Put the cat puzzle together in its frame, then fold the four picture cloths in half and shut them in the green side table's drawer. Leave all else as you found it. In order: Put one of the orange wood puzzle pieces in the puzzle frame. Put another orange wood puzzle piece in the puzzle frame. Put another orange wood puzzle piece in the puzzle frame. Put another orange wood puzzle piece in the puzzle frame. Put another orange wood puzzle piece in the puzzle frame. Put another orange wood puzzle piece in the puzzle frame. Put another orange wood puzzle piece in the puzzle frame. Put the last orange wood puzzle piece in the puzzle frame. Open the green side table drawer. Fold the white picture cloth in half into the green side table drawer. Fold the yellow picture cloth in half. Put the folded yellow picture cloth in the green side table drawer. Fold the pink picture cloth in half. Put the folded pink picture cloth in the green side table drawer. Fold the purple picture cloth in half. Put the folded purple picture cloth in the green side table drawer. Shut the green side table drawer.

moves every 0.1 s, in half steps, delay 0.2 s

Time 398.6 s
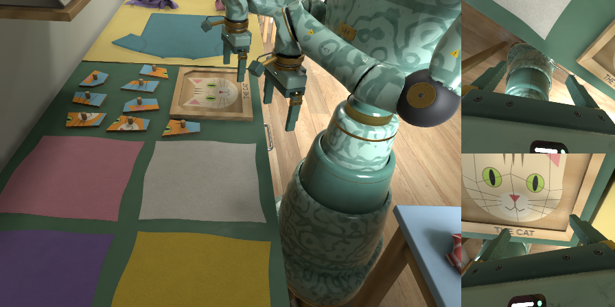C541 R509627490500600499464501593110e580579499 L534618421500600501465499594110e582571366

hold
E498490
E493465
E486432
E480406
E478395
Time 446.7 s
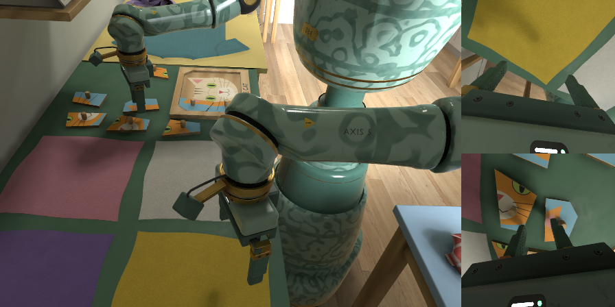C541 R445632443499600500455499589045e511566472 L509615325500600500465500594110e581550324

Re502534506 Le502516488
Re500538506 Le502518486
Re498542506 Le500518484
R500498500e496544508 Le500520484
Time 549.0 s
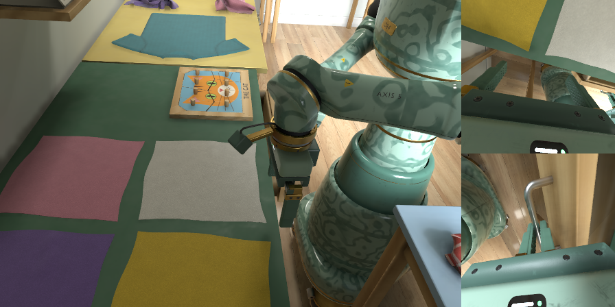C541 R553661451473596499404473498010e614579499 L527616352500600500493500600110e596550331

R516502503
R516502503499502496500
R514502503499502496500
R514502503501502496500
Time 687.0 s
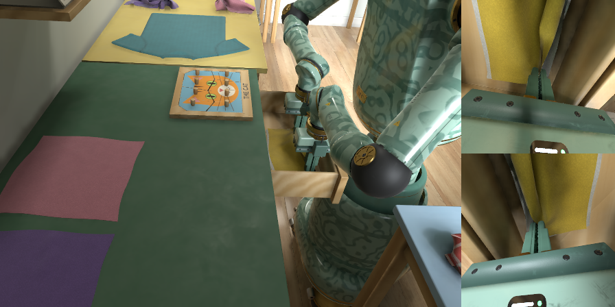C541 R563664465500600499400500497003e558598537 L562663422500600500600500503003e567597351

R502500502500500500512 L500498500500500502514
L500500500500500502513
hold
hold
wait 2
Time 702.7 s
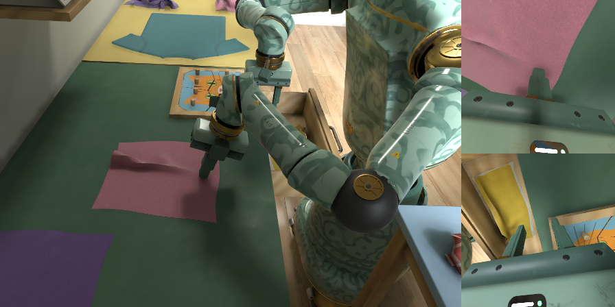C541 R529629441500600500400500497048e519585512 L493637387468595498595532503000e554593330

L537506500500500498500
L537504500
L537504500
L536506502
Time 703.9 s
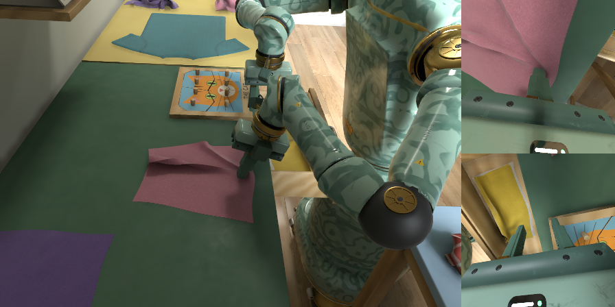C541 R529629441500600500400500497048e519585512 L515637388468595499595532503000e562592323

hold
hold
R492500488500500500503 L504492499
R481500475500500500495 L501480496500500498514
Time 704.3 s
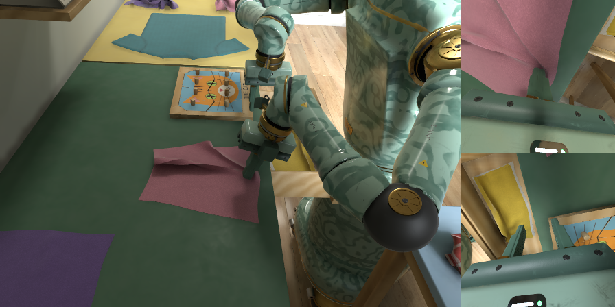C541 R529629441500600500400500497048e519585512 L516637388468595499595532503000e562592323

R469500463 L488472487501500494506
R461502455500500500493 L476474478500500490509
R460502450 L468482470499502485500
R460500450498500502497 L463490465500502484504
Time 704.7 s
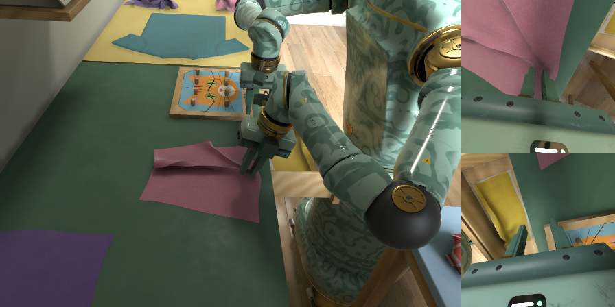C541 R522630434501600500400501497040e519585505 L513632385472596499596528503008e562588322

R458500450498500502500 L461490463501500484500
R458502450500500500497e508510446 L461490465501500484504
R455504453 L460494469500500484500
R453506455500500502497 L457498472499500485504
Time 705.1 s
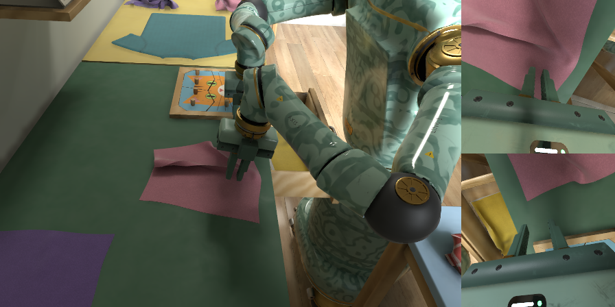C541 R514630424501600500400501497034e520586493 L506631378484599500599516503017e559585322

R450506458 L453502481500500490500
R447508462498500502497 L450508487500500492504
R447510464 L447510490500500492500
R450510466 L448510493499500494500
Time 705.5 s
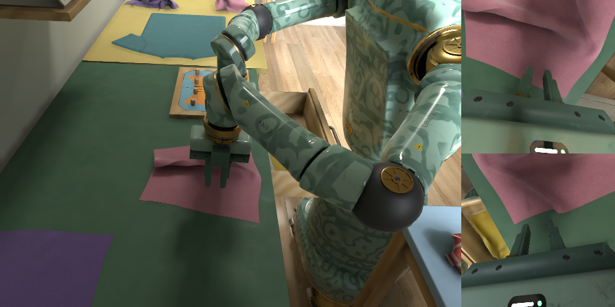C541 R502632413501600500400501497028e523586481 L494631372495600500600505502024e553585327

R459508473500500502500 L459508493499500496500
R470506479 L470504496498500498500
R484502488 L484502499
R495498497500500502503 L496500499500498500505
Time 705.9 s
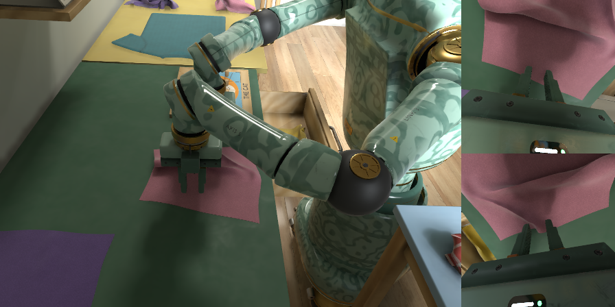C541 R493634407501600500400501497028e527584470 L485633371500600501600500502024e547585334

hold
R500500500500500502495
L502500500500500502497
hold
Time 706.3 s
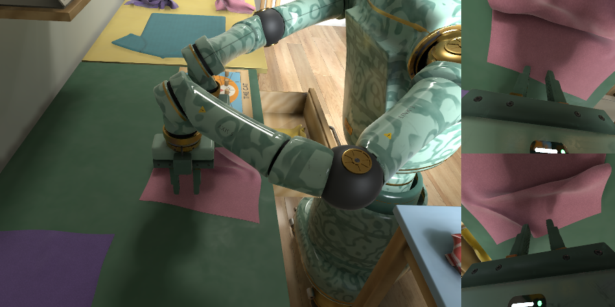C541 R492634406501600500400501497031e527583469 L484633371501600501600499503029e546585334

R502498500 L502498500
hold
hold
R498502500 L500502502
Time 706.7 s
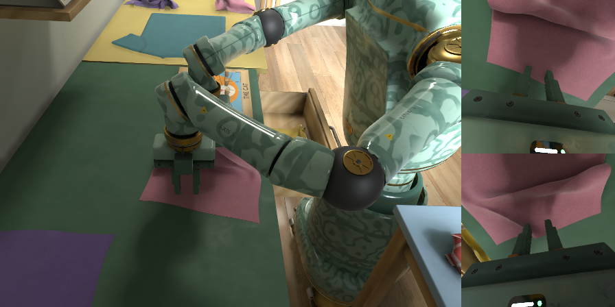C541 R492634406500600500400500497026e527584469 L484633371500600500600500503026e546586334

R494508499 L499506504
R488514497 L501510506498500500500
R486516499 L501512506
R488514499 L501512506
R492510500 L501508506
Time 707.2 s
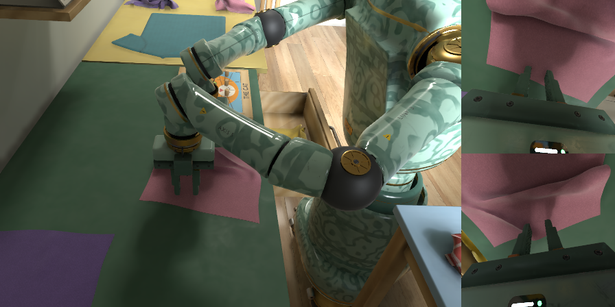C541 R489637405500600500400500497026e529583466 L484636372500600500600500503026e546587335

R496504499
hold
hold
hold
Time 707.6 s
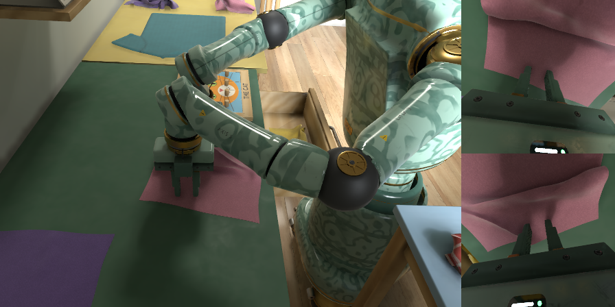C541 R488638405500600500400500497026e529583465 L484637373500600500600500503026e546587336

hold
R500500500 L502500500
R500502500 L502502500
R502502500 L502504500
R502504500 L500504500
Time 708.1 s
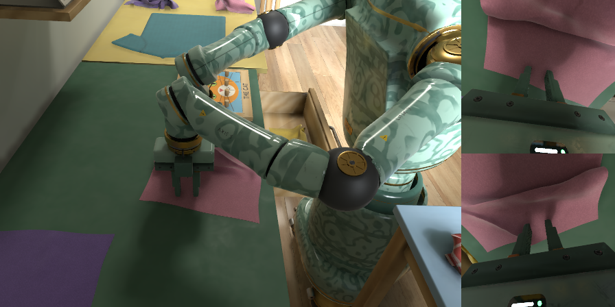C541 R488639405500600500400500497026e530583464 L484637373500600500600500503026e546588336

R502504500 L500504500500500502500
R502504500 L502504500
L502504500
R500504500
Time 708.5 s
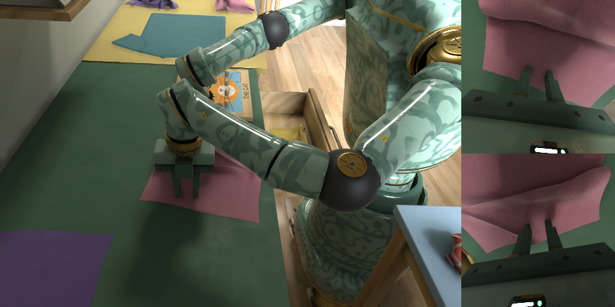C541 R488639405500600500400500497026e530584465 L484638373499600499600501503026e546588336

R502504502 L502506498
R503504505 L503504497
R504504509 L504504493
R505504513500500498500 L507504487
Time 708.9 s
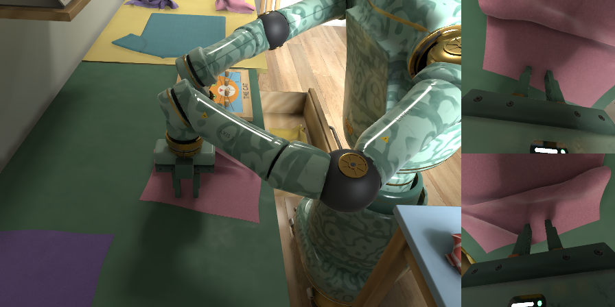C541 R488639405500600500400500497026e529584465 L484638372499600500600501503026e546588335

R504504517 L508504483
R504504517 L506504483
R504504517 L506504483
R504504517 L508504483
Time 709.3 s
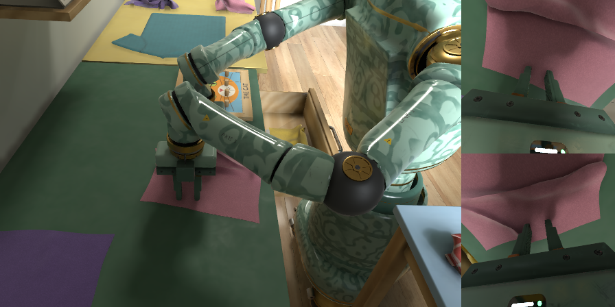C541 R489639408500600499400500497026e527586470 L485638370499600500600501503026e548588334

R506504518 L508506483
R506504518 L505504485
R504504517 L506504483
R504504517 L506506483
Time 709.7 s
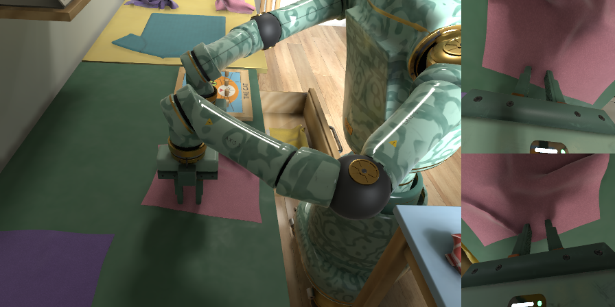C541 R490639411500600499400500497026e526588474 L486638368499600500600501503026e549588332

R505504515 L505504485
R503504513 L505504487
R502504511 L505506489
hold
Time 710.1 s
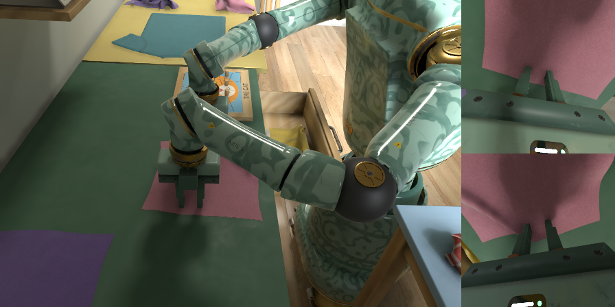C541 R491639413501600499400501497026e525589478 L487638365499600500600501503026e550588331

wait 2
R499506504
R497504503 L501504494
R491504504 L499504496
R487504503 L495504497
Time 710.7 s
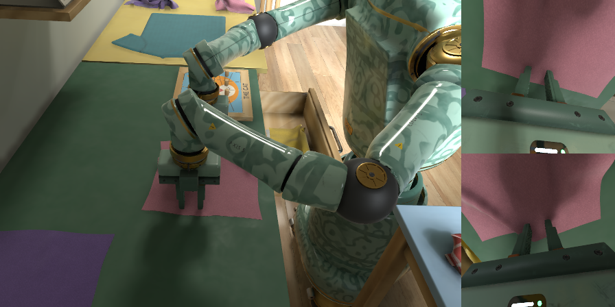C541 R491639414501600499400501497026e524589478 L487638365499600500600501503026e551588331

R485504503 L493506496
R484504500 L493504496
R482504500 L492504498
R484506500 L492506500
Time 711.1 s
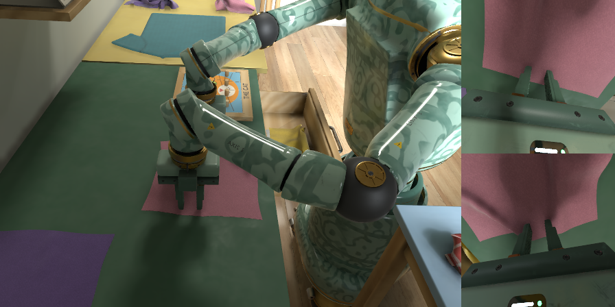C541 R489639414501600500400501497025e525588476 L486638365500600500600500503026e550588331

R484504500 L492504500
R481504502 L490504500
R484504500 L492506500
R487506501 L494506501
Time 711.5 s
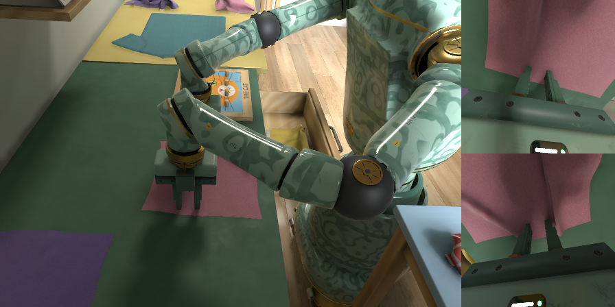C541 R486639414501600500400501497025e526587473 L484638365500600500600500503026e549588332

hold
hold
hold
hold
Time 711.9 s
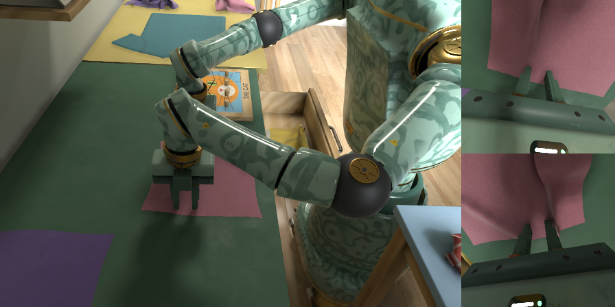C541 R484639413501600500400501497025e526586472 L484638365499600499600501503026e549588333

R496500501 L496500499
R496496501 L498494500500500500505
R498488502 L500488500
R502480500500500502509 L506482501500500500505
R509484496 L513484507
R514492491500500500516 L518492510500500500508
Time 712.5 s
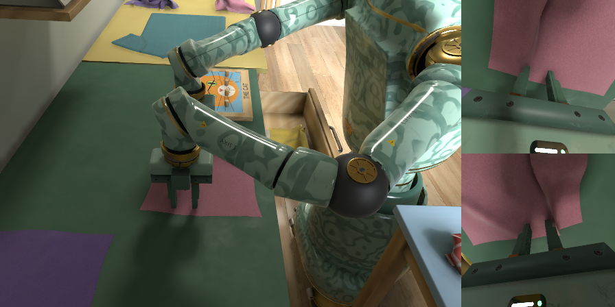C541 R484637414500600500400500497027e525585473 L484636365500600499600500503036e548587332

R519496490 L520496511
R519494490500500500505 L520496511502500498504
R514494493 L517496508
R510496494 L513498505500500500500
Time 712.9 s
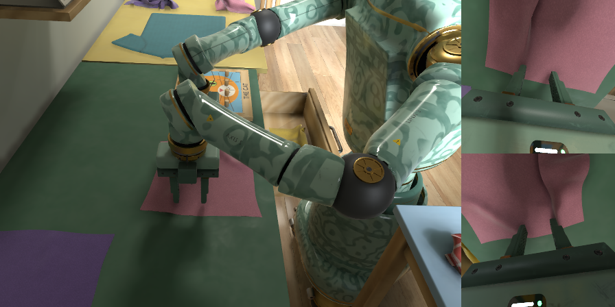C541 R487636411500600500400500497048e525585473 L488634367500600500600500503048e550586330

L507500504
hold
hold
hold
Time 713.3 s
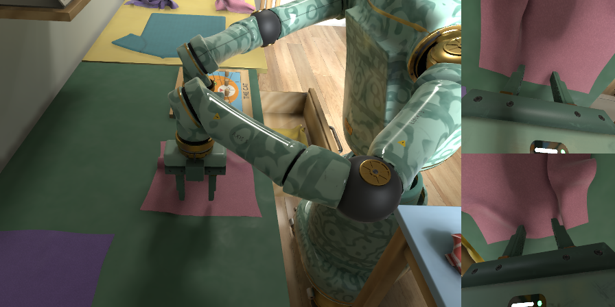C541 R488635411500600500400500497048e526585473 L489634368500600500600500503048e551586330

R502502500 L502500500
R504506501 L502504500
R504510501 L502508500
R502510500500500502500 L504508501
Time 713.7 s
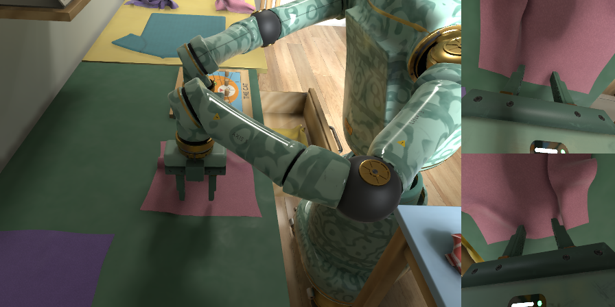C541 R489636411500600500400500497048e526586473 L489635368500600500600500503048e551586330

R502510500 L504506501
R502508500 L502506500
hold
R502500500
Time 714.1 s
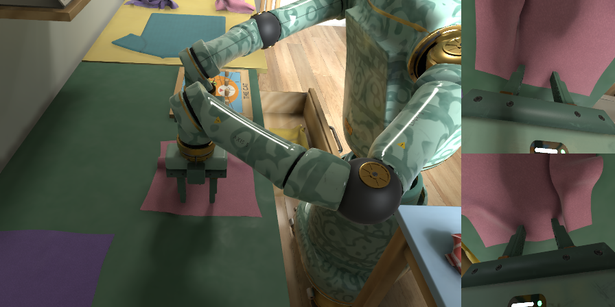C541 R489638411500600500400500497048e526587473 L490637368500600500600500503048e551587330

hold
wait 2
R502502500 L502502500
R502504500 L502504500
R500504500 L502506500
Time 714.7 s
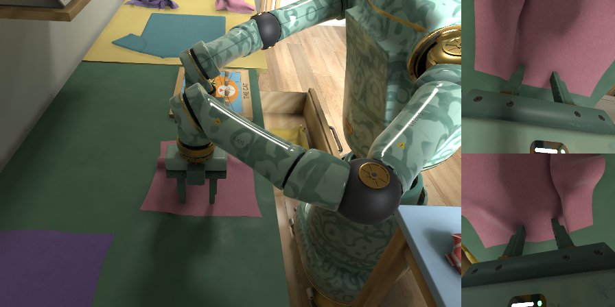C541 R489639411500600500400500497048e526588473 L490637368500600500600500503048e551587330

R500504500 L500506500
R502506500502500500497 L500506500
R500506500502500500490
hold
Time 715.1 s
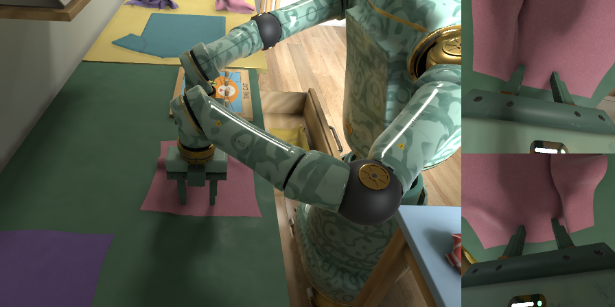C541 R489639411500600500400500497048e526588473 L490638368500600500600500503048e552588330

R498506502500500502509
hold
hold
R500506500500500500500
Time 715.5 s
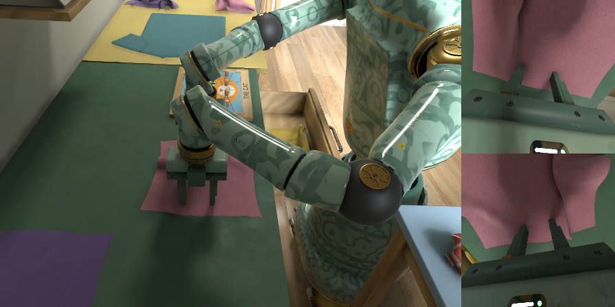C541 R489639411500600500400500497048e526588473 L490638368499600500600501503048e552588330

hold
hold
hold
L500506500500500500500
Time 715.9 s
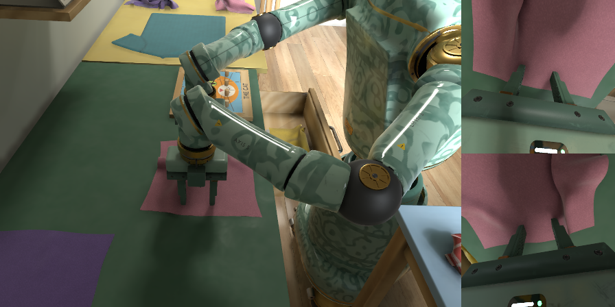C541 R489639411500600500400500497048e526588473 L490638368499600500600501503048e552588330

hold
R500506500500500500500
hold
hold
hold
R500506500500500500492 L500506500500500500492
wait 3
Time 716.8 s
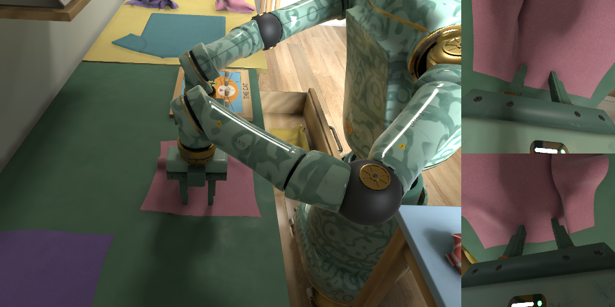C541 R489639411500600500400500496041e526587472 L490638368499600500600501503041e552588330

R500506502500500500493 L500506500500500500493
hold
hold
R500508502
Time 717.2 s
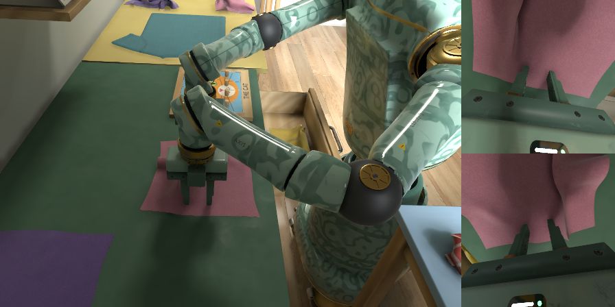C541 R489639411500600500400500496035e526588473 L490638368499600500600501503035e552588330

R500508502500500500493 L500506500500500500493
hold
R498506502
hold
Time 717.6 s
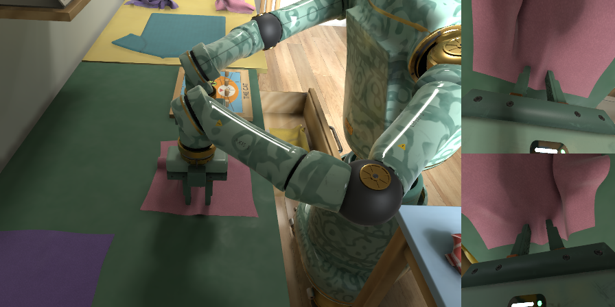C541 R489639411500600500400500496029e526588473 L490638368499600500600501503029e552588330

R500506502500500500493 L500506500500500500492
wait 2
R500508502
R500508502500502500492 L500508500500500500493
hold
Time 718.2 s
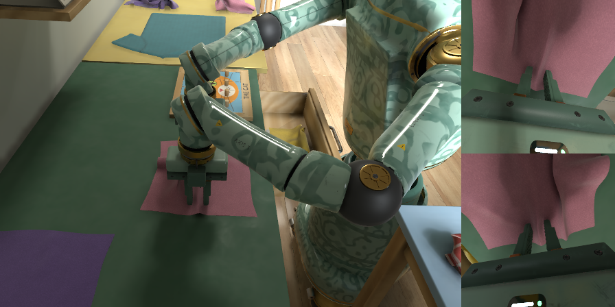C541 R489639411500600500400500496023e526588473 L490638368499600500600501503022e552588330

R498506502502500500500 L500506500
hold
R500508502500500500494 L500506500500500500493
hold
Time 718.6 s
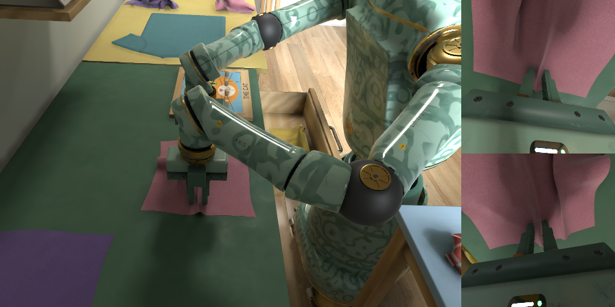C541 R489639411500600500400500497015e526587472 L490638368499600500600501503016e552588330

R498506502
hold
R500506502500500500495 L500508500500500500495
R500506502500500500495 L500508500500500500495
L500506500
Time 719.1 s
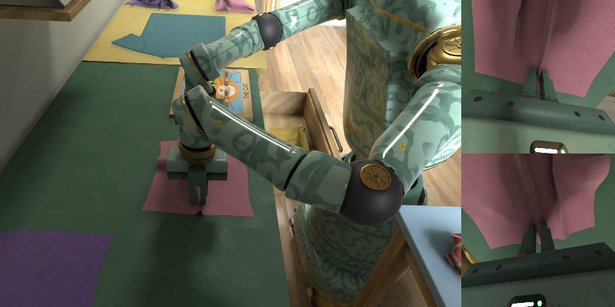C541 R489639411500600500400500496002e526588473 L490638368499600500600501503002e552588330

hold
R500508500
hold
R500506502
L500508500
hold
L500506500
R500508500
hold
hold
R500506502
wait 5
R500508500
hold
hold
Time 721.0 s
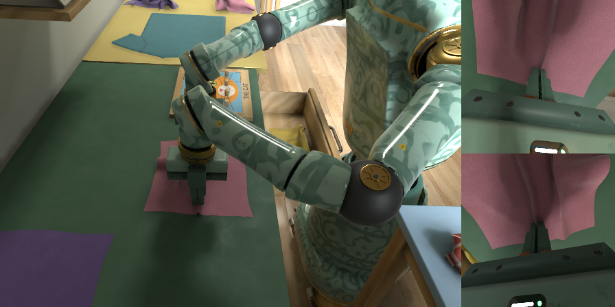C541 R489639411500600500400500496002e526588473 L490638368499600500600501503002e552588330

R500506502 L500508500
hold
L500506500
hold
R500508500
hold
R500506502
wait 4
R500508500
hold
L500508500
R500506502
L500506500
hold
hold
R500508500
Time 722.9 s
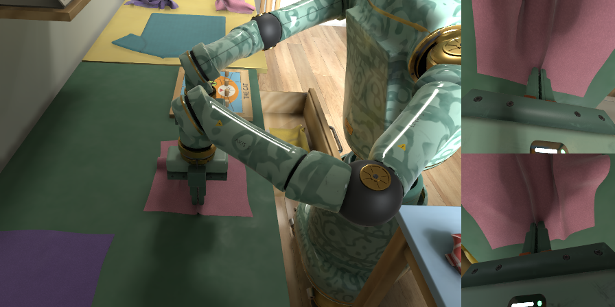C541 R489639411500600500400500496002e526588473 L490638368499600500600501503002e552588330

hold
hold
R500506502 L500508500
hold
L500506500
hold
hold
R500508500
hold
hold
R500506502 L500508500
hold
L500506500
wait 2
R500500500 L500500500
R502492500 L504494501
R510484502 L508484502
R517478506 L513476505
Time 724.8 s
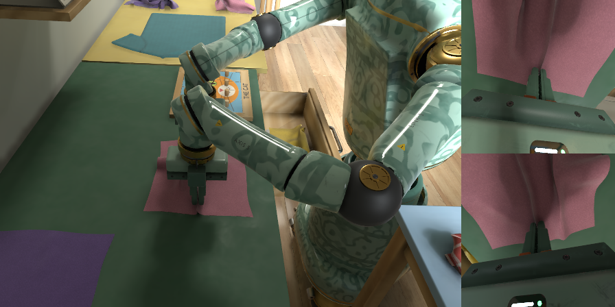C541 R489639411500600500400500496002e526588473 L490638368499600500600501503002e552588329

R523480507 L521480507
R525484509 L523484509
R526486510 L525486509
R528486510 L525486509
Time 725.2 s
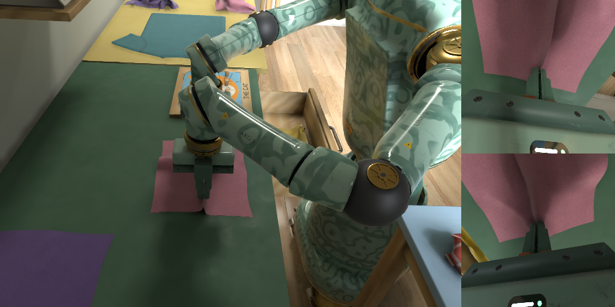C541 R494635412500600500400500496002e524588478 L494633369499600500600501503002e553585327

R529486508500500500500 L526486510
R527488508 L525486509
R521490507 L519488508
R515492505 L515492505
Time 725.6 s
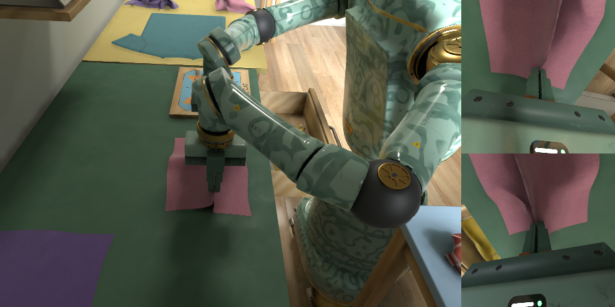C541 R500632414499600500400499496002e523588482 L499630372499600500600501503002e555583325

R510496502
R504498501 L504498501
hold
hold
